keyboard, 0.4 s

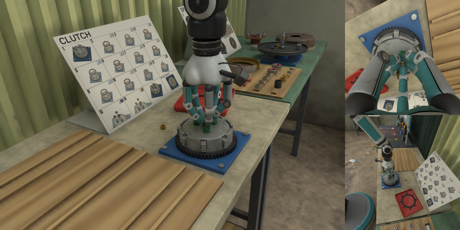R 62 299 571, 0 100 0, -95 0 31, 10, tips 0 -12 146, 12 -6 146, 9 10 146, -6 11 146, -11 -3 145. Camera 398, -3 45 89, 100 6 0

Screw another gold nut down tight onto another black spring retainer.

> e45 x10 index 1 1 1 middle -1 0 0 little 0 -1 1
